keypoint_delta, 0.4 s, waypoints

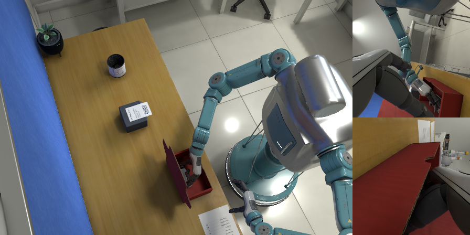R 130 1571 438, -61 75 -25, 41 3 -91, 61, tips 15 -4 124, 15 101 125, 6 43 74. L 320 1397 303, -51 79 33, -17 29 -94, 96, tips 15 12 123, 21 -103 125, 4 -106 125. Base. Camera 1600, 5 90 42, 100 -6 0

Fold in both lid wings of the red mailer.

R537371552502501495498501503t500499500i500499500m500500500 Lt500500500i500497499m500500500
